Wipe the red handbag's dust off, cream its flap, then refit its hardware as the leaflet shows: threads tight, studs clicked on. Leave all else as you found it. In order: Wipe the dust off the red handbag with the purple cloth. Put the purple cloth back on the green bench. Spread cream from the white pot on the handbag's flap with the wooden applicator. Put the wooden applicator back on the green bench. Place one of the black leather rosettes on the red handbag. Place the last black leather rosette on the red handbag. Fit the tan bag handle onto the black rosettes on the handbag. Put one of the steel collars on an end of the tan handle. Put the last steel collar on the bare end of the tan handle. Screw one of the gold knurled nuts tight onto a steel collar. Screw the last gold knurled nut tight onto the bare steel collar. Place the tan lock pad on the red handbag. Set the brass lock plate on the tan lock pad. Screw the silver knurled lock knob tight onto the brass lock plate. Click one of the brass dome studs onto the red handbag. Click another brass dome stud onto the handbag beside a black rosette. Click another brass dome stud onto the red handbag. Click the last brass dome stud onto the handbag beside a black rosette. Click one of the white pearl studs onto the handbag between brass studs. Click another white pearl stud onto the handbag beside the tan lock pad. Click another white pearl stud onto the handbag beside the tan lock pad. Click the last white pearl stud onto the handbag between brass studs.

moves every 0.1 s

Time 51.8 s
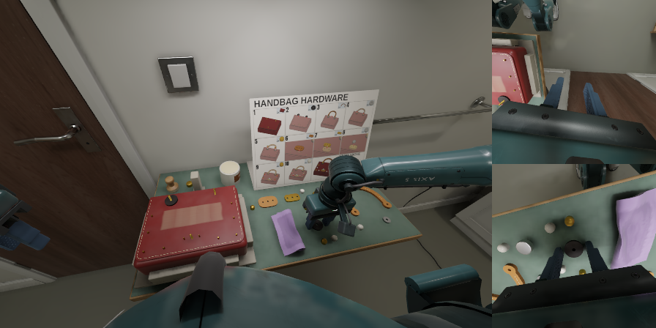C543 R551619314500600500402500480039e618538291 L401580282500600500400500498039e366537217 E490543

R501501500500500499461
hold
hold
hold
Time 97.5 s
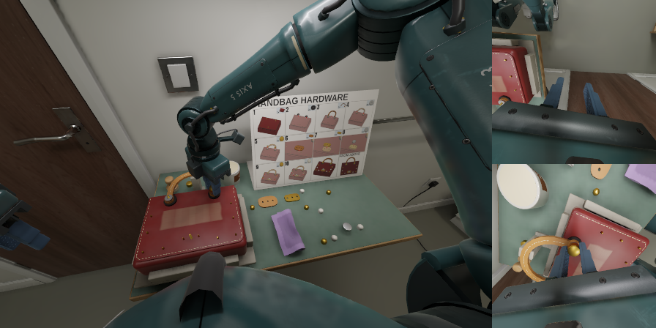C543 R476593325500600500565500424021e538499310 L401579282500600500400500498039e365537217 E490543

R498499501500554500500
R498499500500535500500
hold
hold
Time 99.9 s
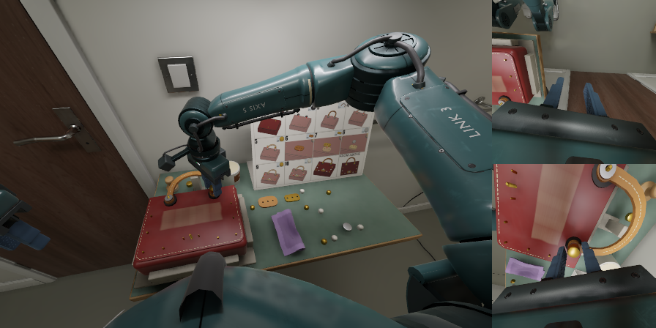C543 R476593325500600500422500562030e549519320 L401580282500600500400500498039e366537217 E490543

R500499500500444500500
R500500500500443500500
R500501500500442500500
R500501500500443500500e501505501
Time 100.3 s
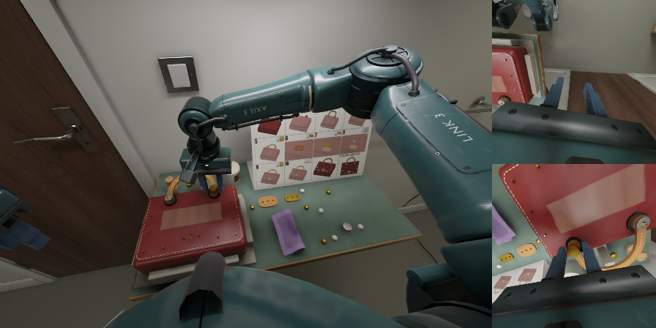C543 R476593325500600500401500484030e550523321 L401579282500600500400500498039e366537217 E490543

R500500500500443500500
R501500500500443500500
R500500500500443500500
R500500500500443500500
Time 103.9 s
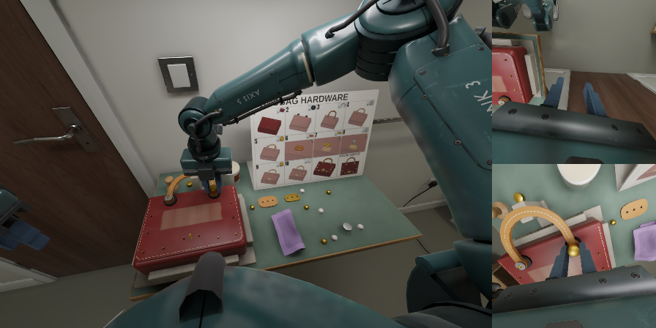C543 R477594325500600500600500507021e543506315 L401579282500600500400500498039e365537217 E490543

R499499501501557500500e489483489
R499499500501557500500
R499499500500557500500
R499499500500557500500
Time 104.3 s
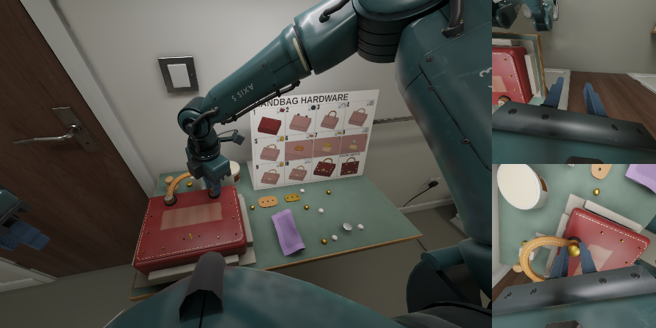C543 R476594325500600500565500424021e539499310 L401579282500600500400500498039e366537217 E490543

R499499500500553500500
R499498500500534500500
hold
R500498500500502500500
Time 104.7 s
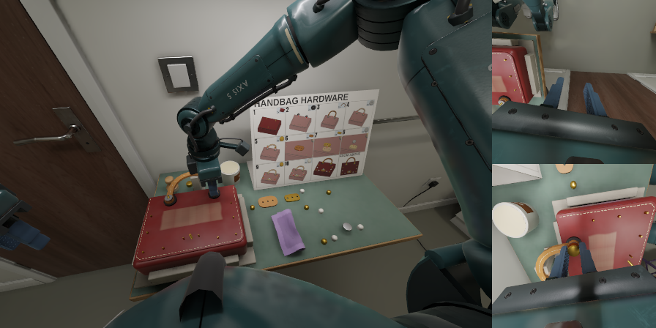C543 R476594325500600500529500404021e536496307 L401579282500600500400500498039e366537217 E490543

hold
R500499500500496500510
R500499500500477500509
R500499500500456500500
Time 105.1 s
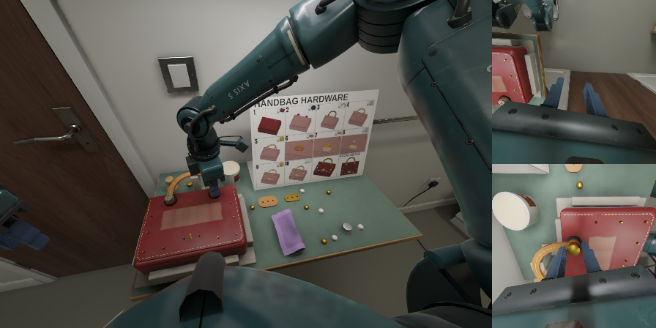C543 R476593325500600500549500413030e537497308 L401579282500600500400500498039e366537218 E490543

R500500500500445500500
R500501500500443500500
R500501500500443500500
R500501500500443500500
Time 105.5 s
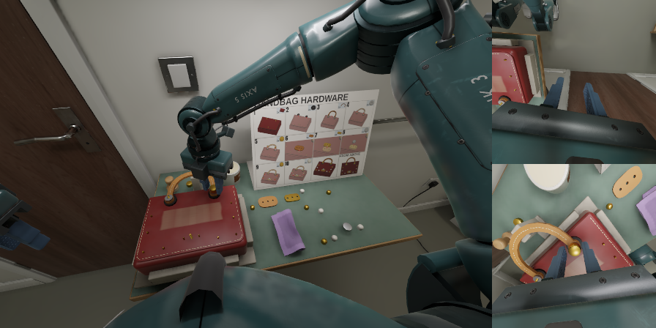C543 R476593325500600500597500477030e542503313 L401580282500600500400500498039e366537217 E490543

R500500500500443500500
R500500500500443500500e507512507
R500500500500443500500
R501500500500443500500
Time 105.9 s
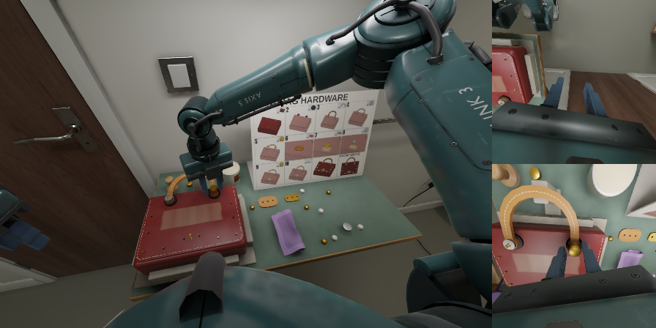C543 R476593325500600500582500557030e545509316 L401580282500600500400500498039e366537217 E490543

R501501500500443500500
R500500500500443500500
R499500500500443500500e504510504
R500500500500443500500
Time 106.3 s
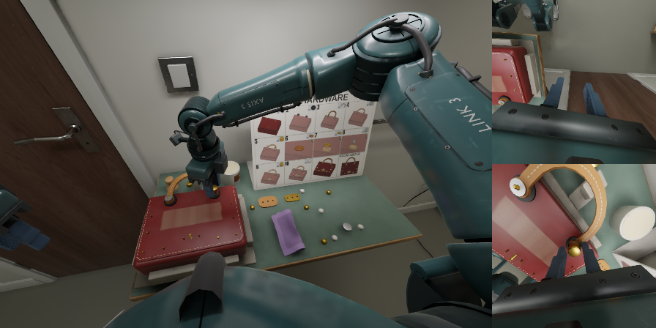C543 R476593325500600500514500599030e547514319 L401580282500600500400500498039e366537217 E490543

R500500500500443500500
R500501499500443500500
R500501500500444500500e503509503
R500500500500443500500
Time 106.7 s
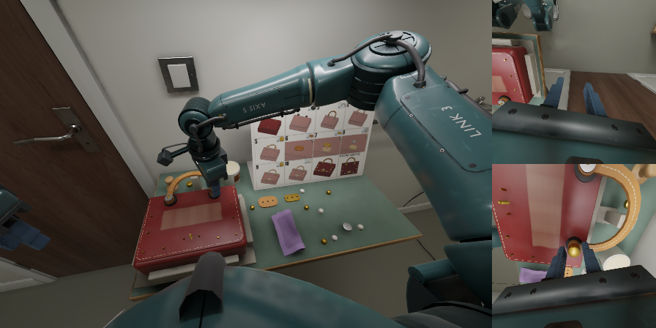C543 R476594325500600500437500577030e549518320 L401580282500600500400500498039e366537217 E490543

R500500500499442500500
R500500500499442500500
R500500500500443500500e501505501
R500500500500444500500
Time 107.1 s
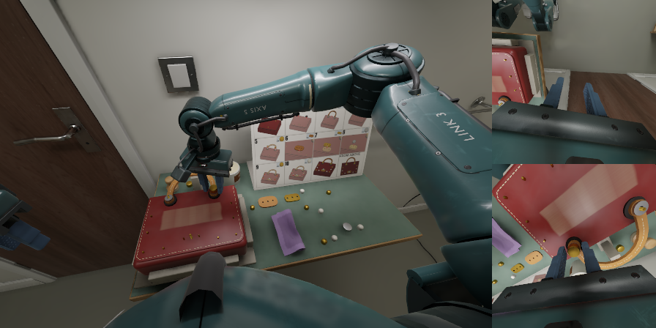C543 R476593325500600500400500505030e550522321 L401579282500600500400500498039e366537217 E490543

R500500500500443500500
R500500500500443500500
R500500500500442500500
R500500500500442500500
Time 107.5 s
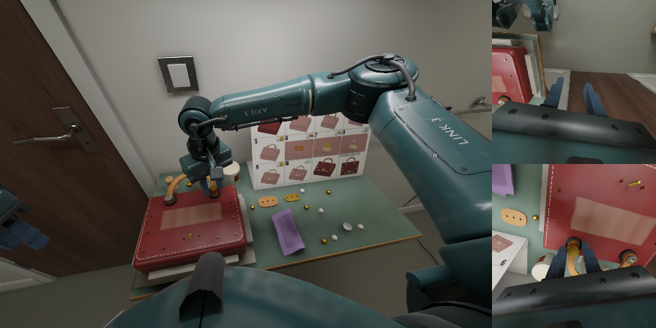C543 R476593325500600500429500430030e551525322 L401579282500600500400500498039e366537217 E490543

R500500500500443500500e501504501
R500501500500447500500
R500500500500466500500
hold
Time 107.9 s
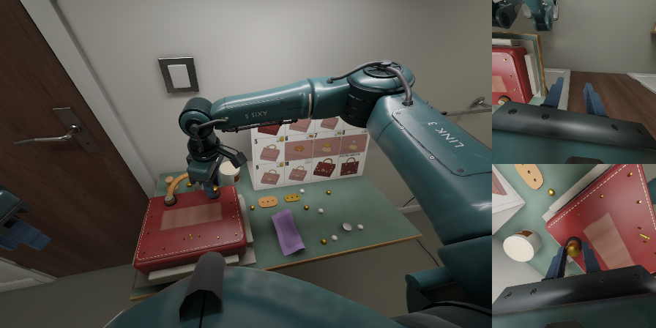C543 R476594325500600500481500402030e551527322 L401580282500600500400500498039e366537217 E490543

R500500500500498500500
hold
hold
R500500500500523500470
R500500499500546500500
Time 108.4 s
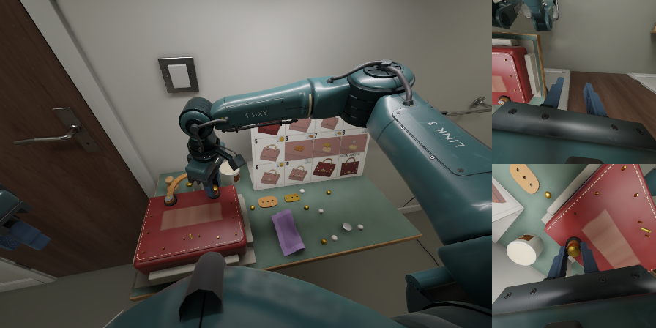C543 R476594325500600500462500407022e551527322 L401580282500600500400500498039e366537217 E490543

R500500499500557500500e498491498
R500500499500558500500
R500500499500557500500
R500500500500557500500
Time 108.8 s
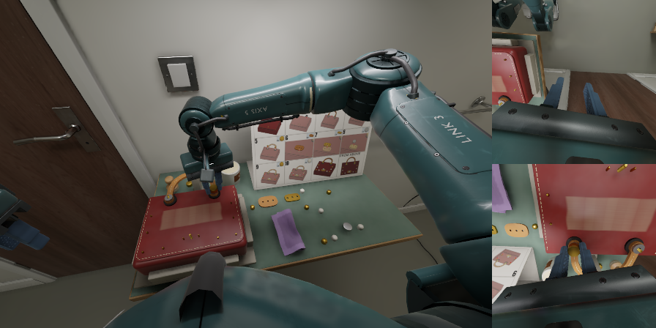C543 R476593325500600500406500465021e550524322 L401579282500600500400500498039e366537217 E490543

R499500500500558500500
R499500500500557500500e497491498
R499499500500557500500
R499499500500555500500
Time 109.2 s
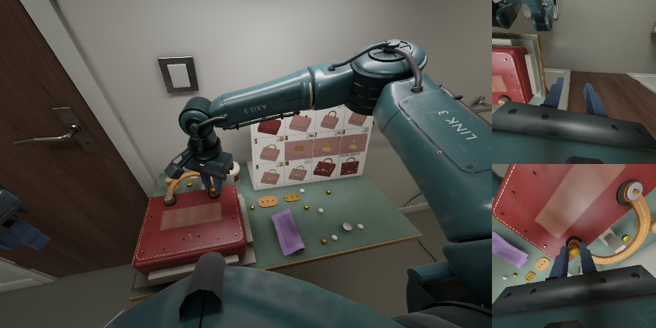C543 R477594325500600500411500546021e550521321 L401579282500600500400500498039e365537217 E490543

R499499500500542500500
R499499500500528500500
R499499500500521500500
R499499500500519500500
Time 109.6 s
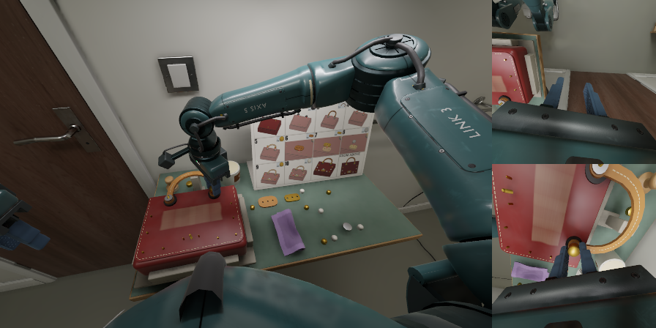C543 R477594325500600500438500578021e549519321 L401579282500600500400500498039e365537217 E490543

R499499500500518500500
R499499500500521500500e497493498
R499499500500534500500
R499499500500548500500
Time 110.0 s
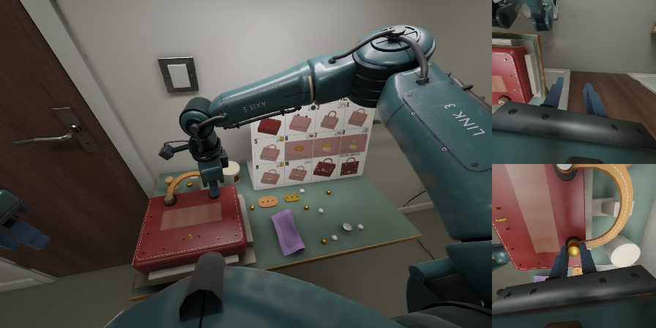C543 R477594325500600500475500597021e549517320 L401580282500600500400500498039e365537217 E490543

R499499500500555500500
R498499500500557500500e494487495
R498499500500557500500
R498499500500557500500
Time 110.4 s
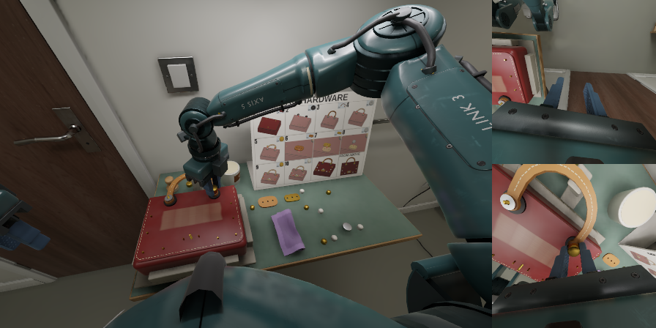C543 R477594325500600500554500584021e547512318 L401580282500600500400500498039e365537217 E490543

R499499500500557500500
R499499501500558500500
R499499501500557500500
R499498501501557500500e491484491
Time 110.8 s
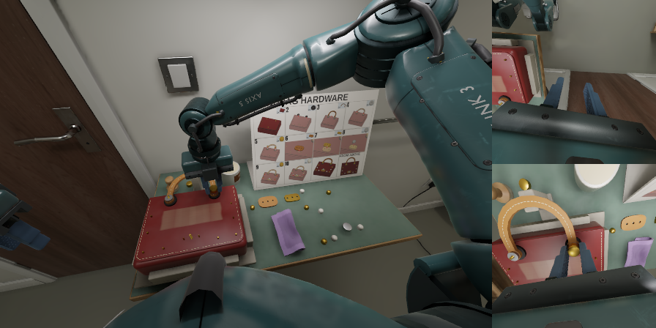C543 R477594325500600500598500518021e545508316 L401580282500600500400500498039e365537217 E490543

R499498501501558500500
R499498501500558500500
R499498500500557500500
R499498500500557500500
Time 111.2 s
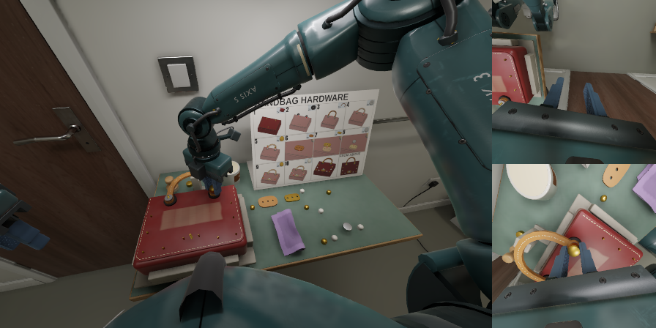C543 R476594325500600500585500447021e541502312 L401579282500600500400500498039e365537217 E490543

R499498500500557500500e486483487
R499498500500553500500
R499498500500534500500
R499498500500513500500
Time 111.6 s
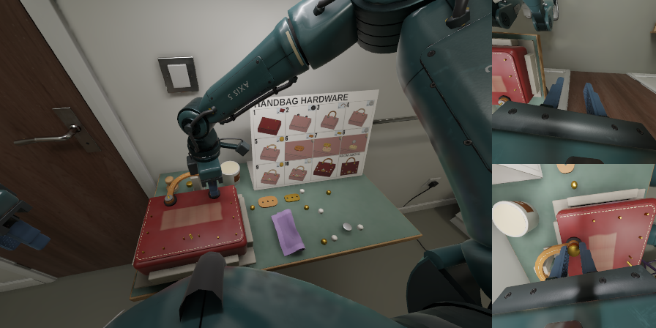C543 R476594325500600500529500404021e536497308 L401580282500600500400500498039e366537217 E490543

hold
hold
R500498500500477500510
R500499500500453500509
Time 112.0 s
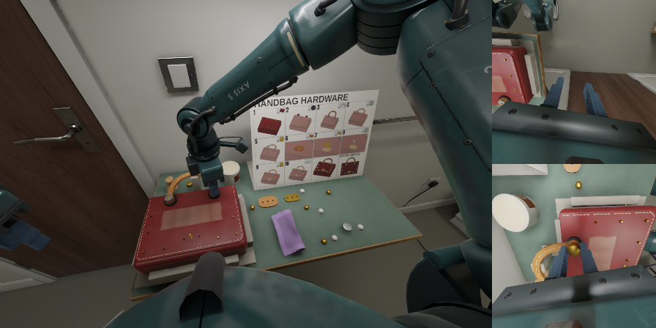C543 R476594325500600500539500408023e537497308 L401580282500600500400500498039e366537217 E490543

R500499500500443500500
R500501500500443500500
R500501500500443500500
R501501500500443500500
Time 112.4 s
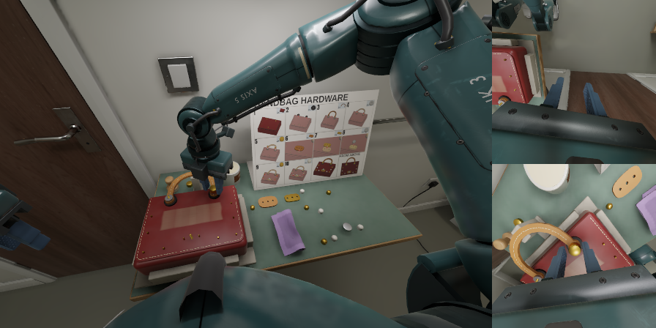C543 R476594325500600500597500477030e542503313 L401580282500600500400500498039e366537217 E490543

R501500500500443500500
R500500500500443500500
R499500499500443500500
R500500500500443500500
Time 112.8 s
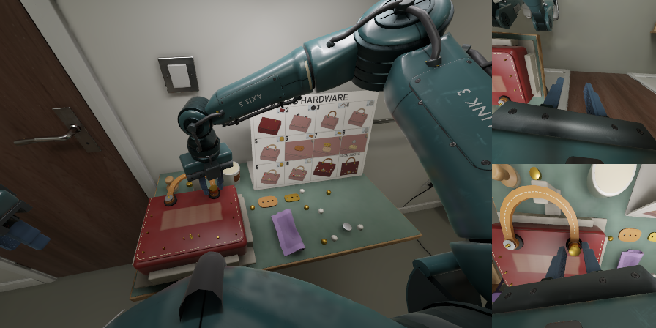C543 R476593325500600500583500556030e545509317 L401580282500600500400500498039e366537217 E490543

R500501500500443500500e505509504
R500501500500443500500
R500500500500443500500
R501500500500442500500
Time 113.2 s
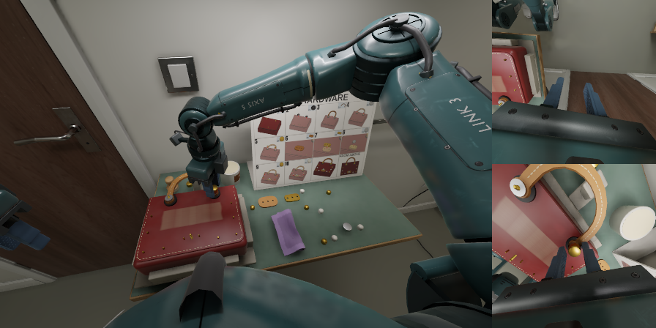C543 R476593325500600500514500599030e547514319 L401580282500600500400500498039e366537217 E490543

R500500500500443500500
R500500499500443500500
R500500500500444500500
R500500500500443500500e502507502
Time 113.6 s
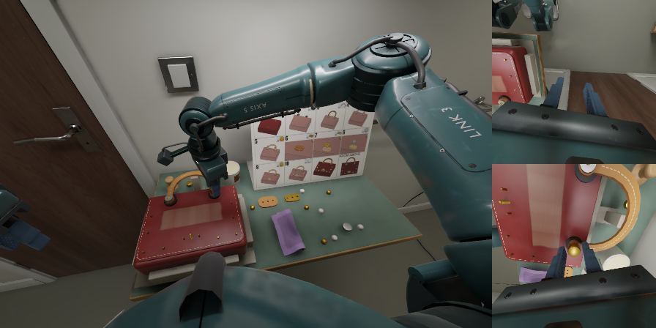C543 R476593325500600500437500577030e549519320 L401580282500600500400500498039e366537217 E490543

R500500500500443500500
R500500500500443500500
R500501500500443500500
R500501500500443499500
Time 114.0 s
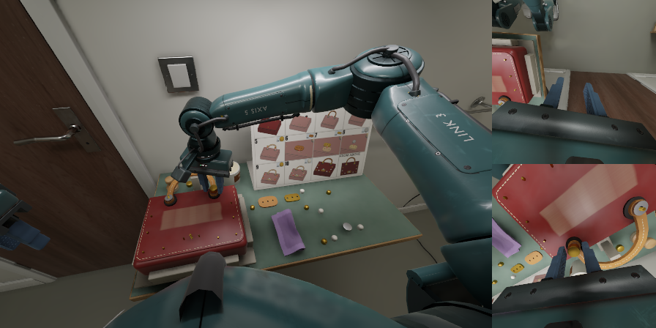C543 R476594325500600500400500505030e550522321 L401580282500600500400500498039e366537217 E490543

R500500500500443500500e500505501
R500500500500443500500
R500500500500442500500
R500500500500443500500
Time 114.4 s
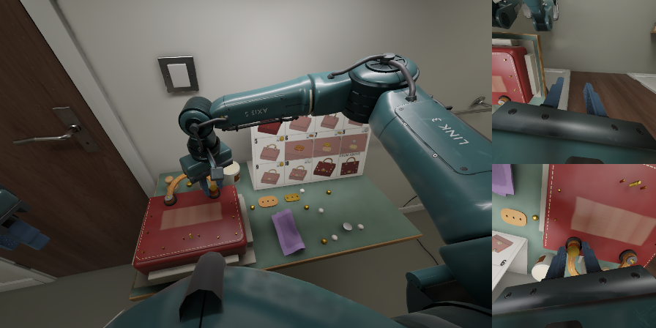C543 R476593325500600500422500437030e551525322 L401579282500600500400500498039e366537217 E490543

R500500500500443500500
R500500500500446500500
R500500500500466500500
R500500500500487499500
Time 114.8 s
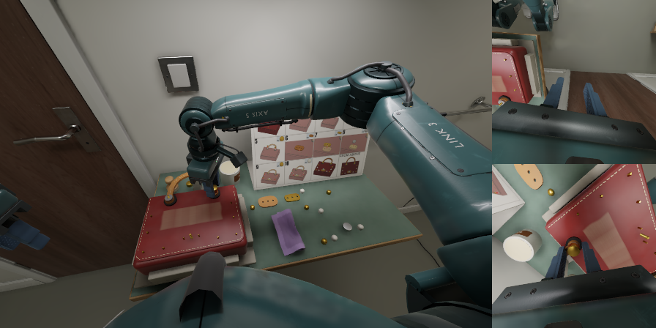C543 R476593325500600500481500402030e551528322 L401579282500600500400500498039e366537217 E490543

hold
hold
R500500500500524500470e500494499
R500500500500546501500
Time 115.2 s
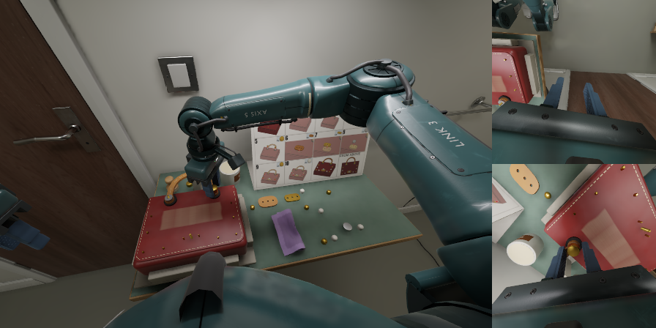C543 R476593325500600500461500408026e551527322 L401579282500600500400500498039e366537217 E490543

R500500500500557500500
R500500500500557500500
R500500500500557500500e498493499
R500500500500557500500
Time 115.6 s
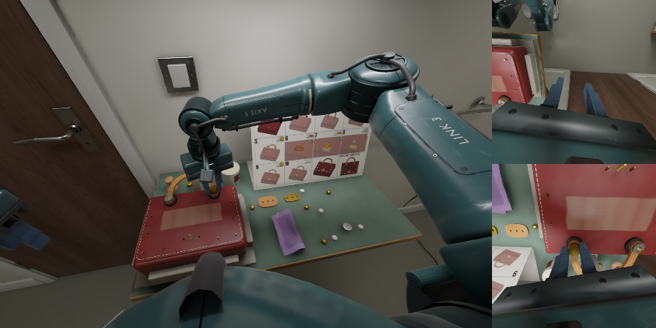C543 R476594325500600500406500466021e550525322 L401580282500600500400500498039e366538217 E490543

R500500499500557500500
R499500499500557500500e498492498
R499500499500557500500
R499500500500557500500
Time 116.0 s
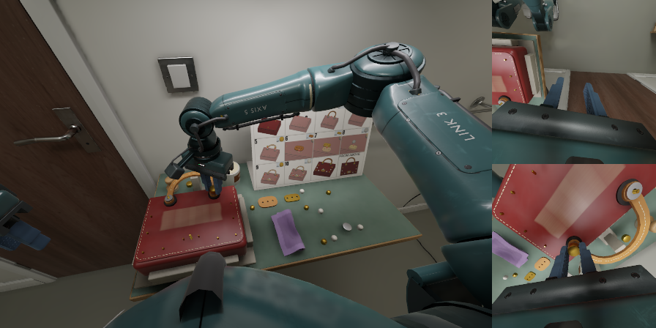C543 R476594325500600500407500537021e550522321 L401580282500600500400500498039e365537217 E490543

R499500500500557500500
R499500500500557500500e496487496
R499499500500557500500
R499499500500557500500
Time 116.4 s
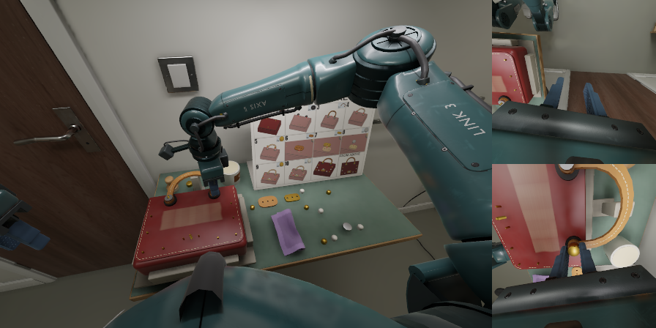C543 R477593325500600500474500597021e549517320 L401579282500600500400500498039e366537217 E490543

R498499500500557500500
R498499500500558500500
R498499500500557500500
R498499500500555500500
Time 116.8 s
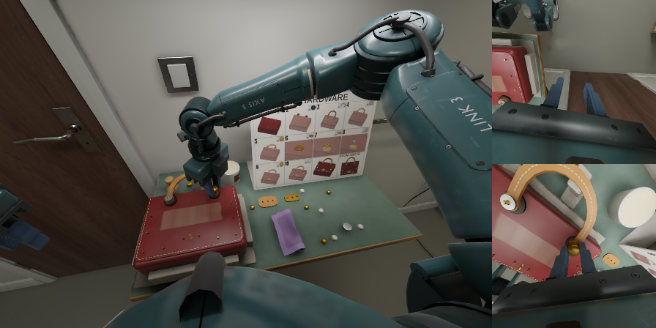C543 R477594325500600500554500584021e547514319 L401579282500600500400500498039e365537217 E490543

R498499500500542500500
R499499501500528500500e495491496
R499499501500520500500
R499499501500519500500
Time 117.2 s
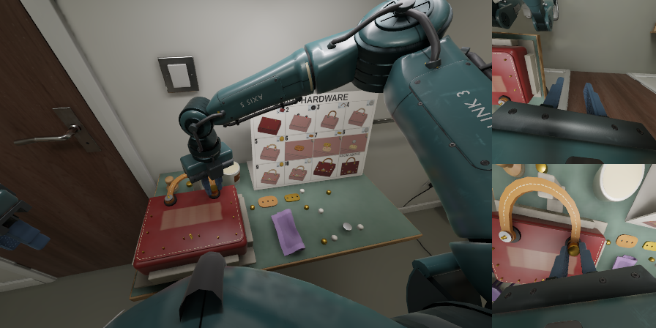C543 R477594325500600500583500555021e546510317 L401579282500600500400500498039e366537217 E490543

R499499500501519500500
R499499500501521500500
R499499500500534500500
R499499500500548500500
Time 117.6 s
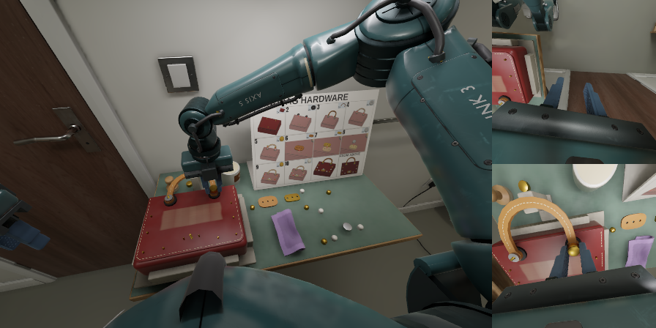C543 R477594325500600500599500516021e545508316 L401579282500600500400500498039e365537217 E490543

R499499500500555500500
R499499500500557500500
R499499500500557500500e489484490
R499498500500557500500
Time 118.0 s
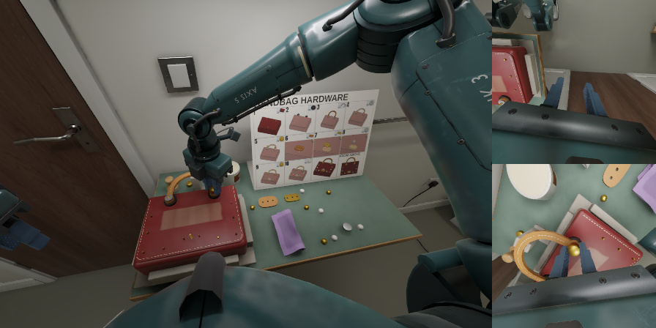C543 R476594325500600500579500439021e541503313 L401580282500600500400500498039e365537217 E490543

R499498500500557500500
R500498500500554500500
R500498500500535500500
hold
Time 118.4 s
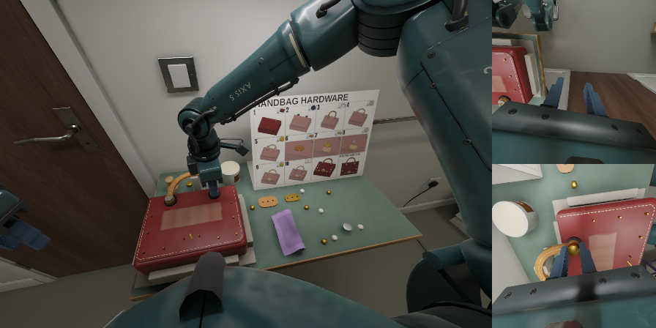C543 R477594325500600500529500404021e537497309 L401580282500600500400500498039e366537217 E490543

hold
hold
R500498500500477500510
R500499500500454500509
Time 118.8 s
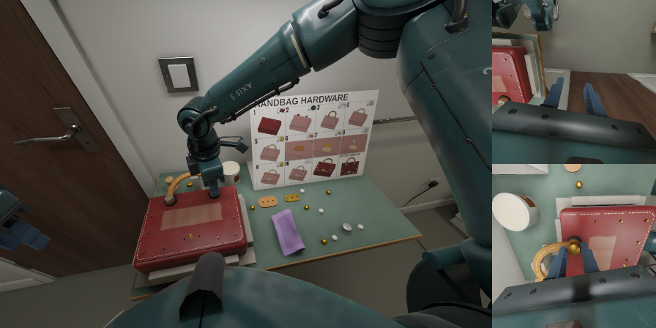C543 R476594325500600500540500408026e538498309 L401580282500600500400500498039e366537217 E490543

R501500500500443499500
R500501500500443499500
R500501500500443500500
R500501500500443500500
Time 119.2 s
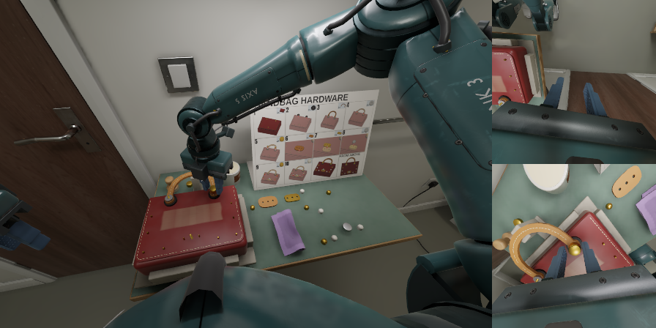C543 R476594325500600500594500467030e542504314 L401580282500600500400500498039e366537217 E490543

R501500500500443500500
R500500500500443500500
R500501500500442500500
R500501500500442500500e505511505
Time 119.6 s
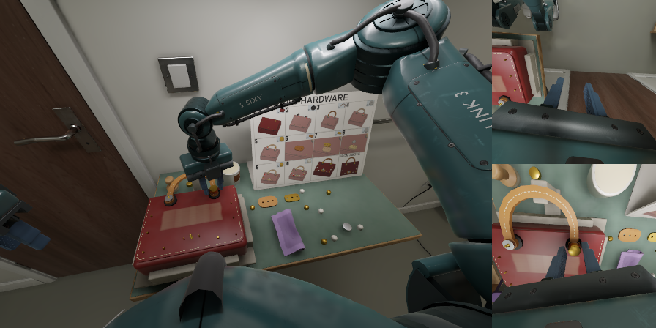C543 R476594325500600500583500556030e546510317 L401580282500600500400500498039e366537217 E490543

R500500500500443500500
R500499500500443500500
R500500500500443500500
R500501500500443500500
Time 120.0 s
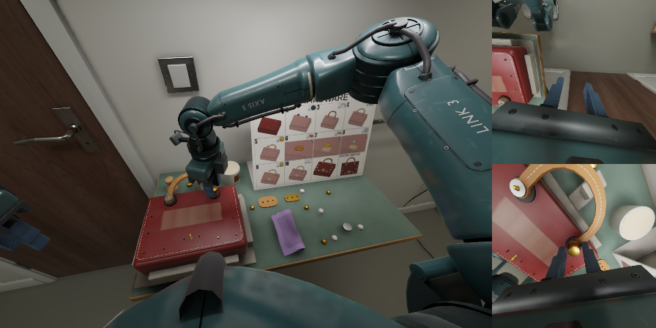C543 R476593325500600500515500599030e548515319 L401580282500600500400500498039e366537217 E490543

R500501499500443500500
R500500500500442500500e502507502
R500500500500442500500
R500500500500443500500
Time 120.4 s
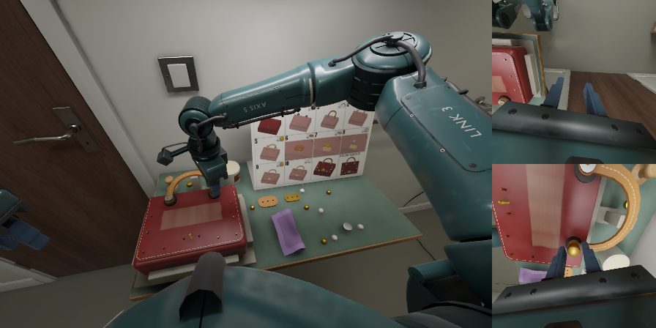C543 R476593325500600500445500583030e549519320 L401579282500600500400500498039e366537217 E490543

R500500500500443500500
R500500500500443499500
R500500500500443499500
R500500500500443500500e501504501
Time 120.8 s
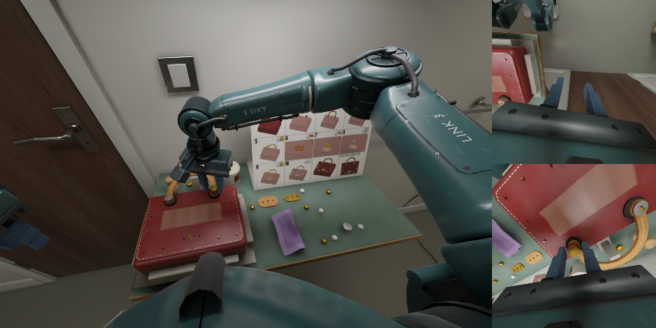C543 R476593325500600500400500505030e550523321 L401579282500600500400500498039e366537217 E490543

R500500500499443500500
R501500500500443500500
R500501500500442500500
R500500500500443500500
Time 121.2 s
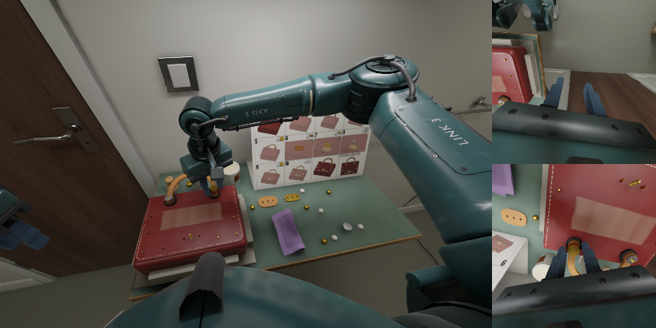C543 R476593325500600500429500430030e551525322 L401579282500600500400500498039e366537217 E490543

R500500500500443500500
R500500500500446500500
R500500500500466500500
R500500500500487500500
